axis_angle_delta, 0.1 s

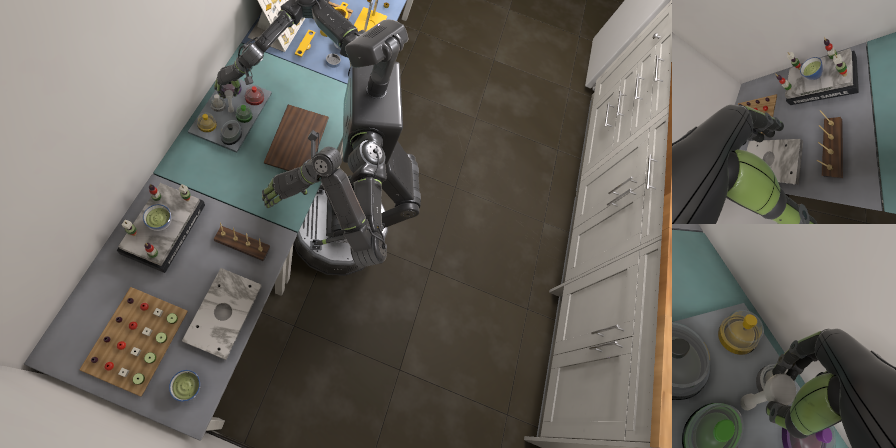R 552 -205 125, -1 1 -100, 99 13 -1, 26, tips 15 27 124, 25 68 125, 6 69 126, -10 41 58, -21 40 53. L 293 368 386, 0 -1 -100, -98 -19 0, 96, tips 15 12 123, 21 -106 124, 4 -106 125, -13 -107 122, -28 -104 102. Base. Camera 278 1006 1593, -11 -41 -91, -99 -2 12

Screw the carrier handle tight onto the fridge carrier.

right position: -0.1 0.0 -0.2; rotation: -0.01 0.02 -1.00 25.0; gripper: 1.2; thumb: 0.4 2.9 -1.1; index: -0.3 -1.4 -0.5; middle: -0.1 -1.7 -0.7; ring: 0.0 0.1 -0.2; little: 0.1 0.0 -0.1
left position: -0.1 0.0 0.0
base: 0.0 0.0 0.0
